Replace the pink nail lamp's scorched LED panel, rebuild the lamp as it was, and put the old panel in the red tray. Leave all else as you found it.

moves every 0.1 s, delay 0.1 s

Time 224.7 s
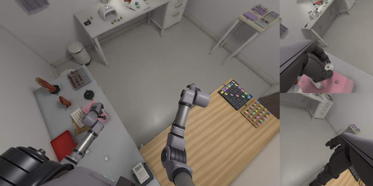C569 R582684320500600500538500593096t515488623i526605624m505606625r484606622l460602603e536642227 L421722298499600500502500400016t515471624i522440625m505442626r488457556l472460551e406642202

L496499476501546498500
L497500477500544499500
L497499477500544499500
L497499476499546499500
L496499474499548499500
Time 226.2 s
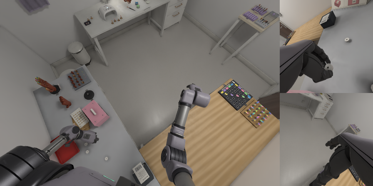C569 R582684320500600500538500593096t515488623i526605624m505606625r484606622l460602603e536642227 L407736241501600501405501531016t514472624i522440625m505442626r488457556l472460551e376624205

L479526445t501487497
L478525446t502486496i500506498m500507497
L478525447t502485496i499507498m500508497
L480524449
L484522461
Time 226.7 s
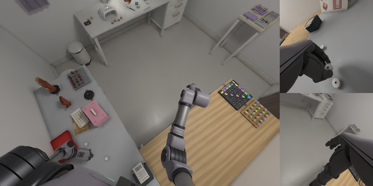C569 R582684320500600500538500593096t515488623i526605624m505606625r484606622l460602603e536642227 L396750212501600501405501530016t515471624i522440625m505442626r488457556l472460551e382626198

L489520475m500508496
L495516489
hold
L500502499t501487497i500506498m500507497
Lt501488497i500505498m500506497
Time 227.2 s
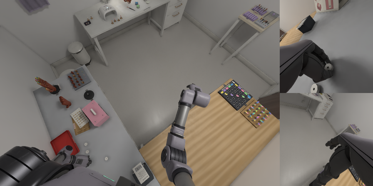C569 R582684320500600500538500593096t515488623i526605624m505606625r484606622l460602603e536643227 L392758202501600501405501530016t515471624i522440625m505442625r488457556l472460551e388632201

Lt501489497
Lt500494499i500503499m500503499
Lt500499500i500501500m500501500
Lt500501500i500499500m500499500
hold
Li500499500m500499500
Lt500501500i500499500m500499500
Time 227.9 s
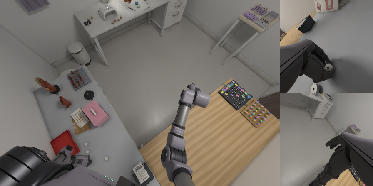C569 R582684320500600500538500593096t515488623i526605624m505606625r484606622l460602603e536642227 L392758202501600501405501531019t515474625i522438625m505441626r488457556l472460551e388632201

Lt500504500i500495500m500495500
Lt500508499i501490500m500487499r500502504l500502504
Lt500506499i501492500m500489499r500501505l500501504
Lt500502500m500493500r500501505l500501504
L500499500t500498500m500499500r500501505l500501504
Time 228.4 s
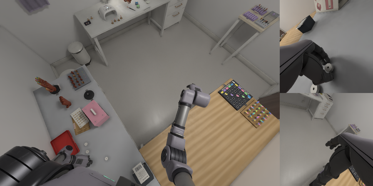C569 R582684320500600500538500593096t515488623i526605624m505606625r484606622l460602603e536643227 L392758202501600501405501531035t515480624i523430625m505430625r488458559l473461554e388632201

L500493500r500501505l500501504
L500487500r500501504l500501503
L499484499t500499500l500501502
L500485500
L500491500
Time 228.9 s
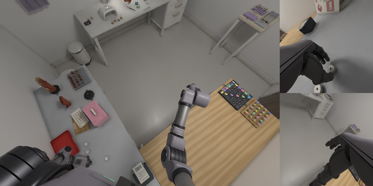C569 R582684320500600500538500593096t515488623i526605624m505606625r484606622l460602603e536642227 L392754202501600500405500531034t515478624i523429625m505429625r489460566l473462559e385628197

L500497500
hold
hold
B499501500
B493504500
B485510500
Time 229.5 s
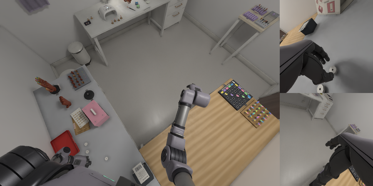C569 R582684320500600500538500593096t515488623i526605624m505606625r484606622l460602603e536642227 L392751202501600501405501531034t515477624i523429625m505429625r489460566l473463559e383626196

B481512500
B486509500
hold
hold
hold
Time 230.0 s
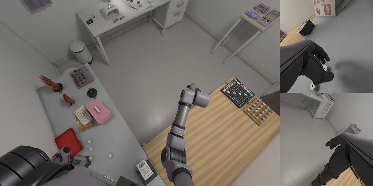C569 R584685320500600500537500593096t515488623i526605624m505606625r484606622l460602603e539643227 L394752202501600501405501530034t515477624i523429625m505429625r489460566l473463559e386626196

hold
hold
hold
L502496509500497500500t500499500i500502500m500502500
L503491521500493500500t500497500i500501500m500501500
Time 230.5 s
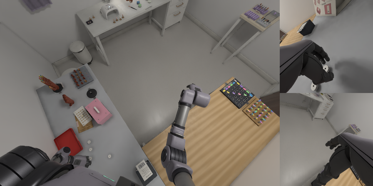C569 R585685321500600500537500593096t515488623i526605624m505606625r484606622l460602603e538644227 L394752203501600501405501530034t515477624i523429625m505429625r489460566l473463559e385627196

L505484536500489500500t501488498i500506499m500505499r500500498l500499498
L507479548500485500500t500499500i500501500m500501500r500501500l500499500
L509476555500483500500t501492498i500505499m500504499r500500499l500500499
L509474557500482500500t500505501i500498501m500498501r500500501l500500501
L510474558500482499500
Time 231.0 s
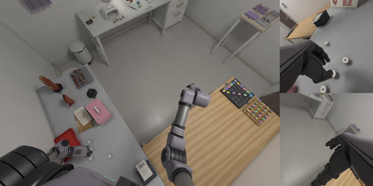C569 R585685321500600500537500593096t515488623i526605624m505606625r484606622l460602603e538644227 L397743223500600500400500509024t515471623i522433625m505433625r489460565l473462559e377620199

L509474558500482499500m500498501r500500501l500500501
L509474558500481500500
L510474560501481500500
L510476560501481500500
L510478561501481500500
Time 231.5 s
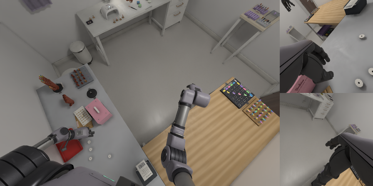C569 R584685321500600500537500593096t515488623i526605624m505606625r484606622l460602603e538644227 L402729254500600500403500475029t515475624i522431626m505431625r489460566l473462559e367612210

L510486563500480500500
L510494563500480500500
L510499562501480501500
L509500557501482501500
L507500543501486501500
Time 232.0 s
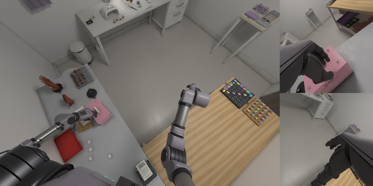C569 R585685321500600500537500593096t515488623i526605624m505606625r484606622l460602603e538644227 L408722288500600499419500442029t515475624i522431626m505431625r489460566l473462559e370619218

L504500530501490501500
L501501515
hold
hold
hold
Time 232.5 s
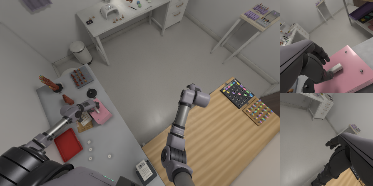C569 R584685321500600500537500593096t515488623i526605624m505606625r484606622l460602603e538644227 L410722301500600500429500430029t515475624i522431626m505431625r489460566l473462560e377627221

L500508500
L500516500
L501519500
L500518500
L500510500
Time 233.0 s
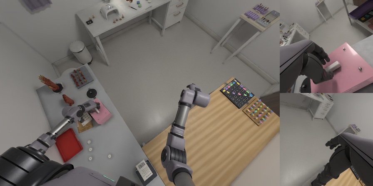C569 R585685321500600500537500593096t515488623i526605624m505606625r484606622l460602603e538644227 L410728301500600500428500430029t515475624i522431626m505431625r489460566l473462560e381631222

L500503500
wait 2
Lt500498500i500503500m500502500
Lt500495500i499506500m500505500
Li499506500m500505500
Lt500496500i499506500m500505500
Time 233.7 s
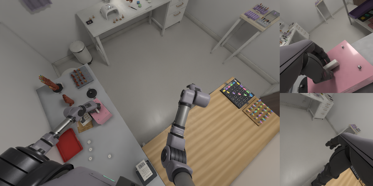C569 R585685321500600500537500593096t515488623i526605624m505606625r484606622l460602603e538644227 L410731301500600500428500430025t515473624i522434626m505433625r489460566l473462560e382633222

Lt500497500i499506500m500505500
Lt500497500i499506500m500505500
Lt500497500i499507499m500505500
Lt500496500i500502499m500505500
Lt500501500m500506500
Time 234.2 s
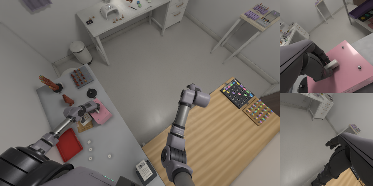C569 R585685321500600500537500593096t515488623i526605624m505606625r484606622l460602603e538644227 L410731301500600500428500430012t515468624i521442626m505441626r489460566l473462560e382633222

Lt500496499i500504499m500502499
Lt500491497i499507498m500503497r500500498l500500498
Lt501485495i499509497m500505496r500500497
Lt501485495m500506496l500500497
Li499509497r500500497
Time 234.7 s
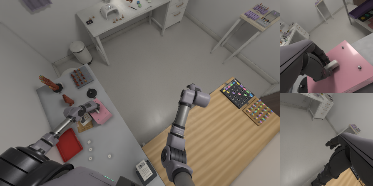C569 R585685321500600500537500593096t515488623i526605624m505606625r484606622l460602603e538644227 L410731301500600500428500430010t515467624i521443625m505443625r489460564l473462558e383633222

L499500500500499500500m500506497r500500497l500500498
Ll500500498
L500499500500500500500r500500497l500500498
L500495500
L499489500t502487496r500499497l500499498
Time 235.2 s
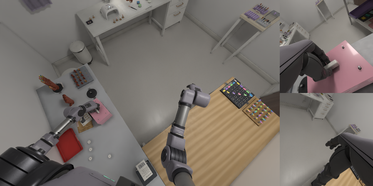C569 R585685321500600500537500593096t515488623i526605624m505606625r484606622l460602603e538644227 L410730301500600500429500430009t515467624i521443626m505443625r489460560l473462555e382633222

L499484500
L500480500
L500479501r500499499l500499498
L499479501
L500478500
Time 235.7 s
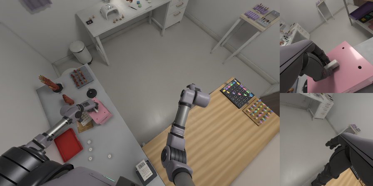C569 R584685321500600500537500593096t515488623i526605624m505606625r484606622l460602603e538644227 L410721301500600500429500430009t515467624i521443626m505443625r488458557l472461552e377627221

L500479500m500506498r500499499l500499499
L499483500
L500487500
L500492500
hold
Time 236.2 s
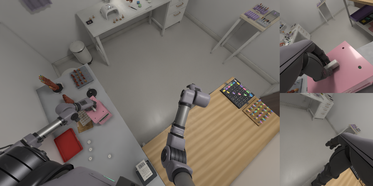C569 R585685321500600500537500593096t515488623i526605624m505606625r484606622l460602603e538644227 L410712301500600500429500430009t515467624i521443626m505443625r488457556l472460551e369619222

hold
hold
L506500494500501500500
L512500486500502499500
L520501475500503499500
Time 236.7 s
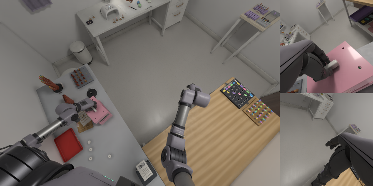C569 R584685321500600500537500593096t515488623i526605624m505606625r484606622l460602603e538644227 L411712300500600500428500430009t515467624i521443626m505443625r488457556l472460551e369618221

L526500468501505499500
L530500463500505499500
L531500461500506499500
L532500461501506499500
L532500462500505499500
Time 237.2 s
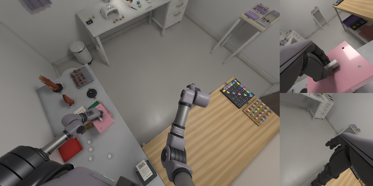C569 R585685321500600500537500593096t515488623i526605624m505606625r484606622l460602603e538644227 L426712281502600501422502437009t515467624i521443626m505443625r488457556l472460551e376622206

L532500462500505499500
L530500464500505499500
L523501472500504499500
L516503481500503499500
L512507486500503499500
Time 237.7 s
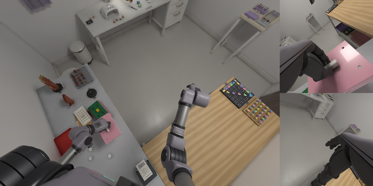C569 R585685321500600500537500593096t515488623i526605624m505606625r484606622l460602603e538643227 L441713264503600502417503444009t515467624i521443626m505443625r488457556l472460551e393626186

L511514486
L512525485500502499500
L514536483500503499500
L516541481500503500500
L516542481500502500500
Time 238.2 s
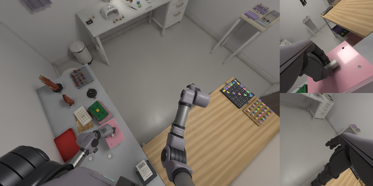C569 R585685321500600500537500593096t515488623i526605624m505606625r484606622l460602603e538644227 L448726255504600502415504448009t515467624i521443626m505443625r488457556l472460551e406630181

L515540482500502500500
L512536485500502500500
L508529490500502500500
L503520495
L500510499
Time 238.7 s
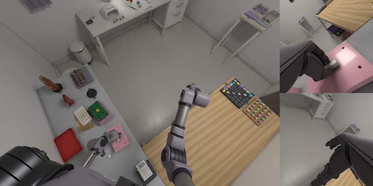C569 R585685321500600500537500593096t515488623i526605624m505606625r484606622l460602603e538644227 L455745247504600502413505451009t515467624i521443626m505443625r488457556l472460551e418637184

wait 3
L500500500t501493498i500505498m500503498
Lt500501500i500501500m500501500
L500500500i500499500m500499500
Li500499500
Lt500500499i500499500m500498500
Lt500501500i500498500
Lt500505500i500495500m500495500
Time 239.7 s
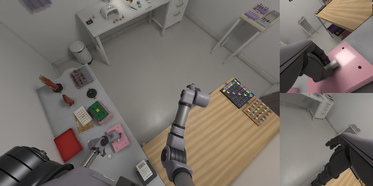C569 R585685321500600500537500593096t515488623i526605624m505606625r484606622l460602603e538644227 L454747247504600502413504451013t515469624i521441626m505441625r488457556l472460551e418639186

Lt500508501i501490500m500491500r500502505l500501504
Lm500491500r500503506
Lt500503500r500503507l500501504
Lt500498500i500500499m500500499r500501506l500501504
L500494500t500501500i500498500m500498500l500501504
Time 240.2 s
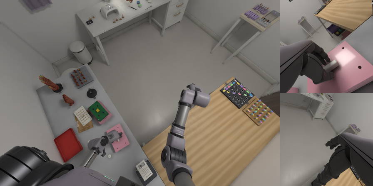C569 R585685321500600500537500593096t515488623i526605624m505606625r484606622l460602603e538644227 L454747247504600502413504451030t515476624i522431626m505431625r489461563l473461555e418639186

L499485501t500502500i500496500m500497500l500501504
L493479507500499500500l500501502
L486477517500497500500m500498500
L477478529500496500500
L470480537500495501500
